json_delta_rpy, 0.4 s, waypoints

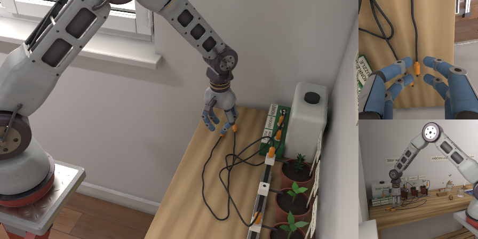R 685 -429 57, 5 -6 -100, 15 99 -5, 18, tips 18 -17 147, 18 17 147, -18 18 146, -18 -17 147. Base. Camera -199 -598 809, 73 25 -63, 33 -95 0

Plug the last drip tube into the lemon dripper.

{"arm": {"position": {"x": -2.2, "y": -4.8, "z": -40.7}, "rotation": {"roll": 3.4, "pitch": 3.8, "yaw": 0.1}, "grip": 0.14, "thumb": {"thumb_x": 0.0, "thumb_y": 0.3, "thumb_z": 0.2}, "index": {"index_x": 0.0, "index_y": 0.3, "index_z": 0.1}, "middle": {"middle_x": 0.0, "middle_y": -0.3, "middle_z": 0.4}, "ring": {"ring_x": 0.0, "ring_y": -0.3, "ring_z": 0.1}}}
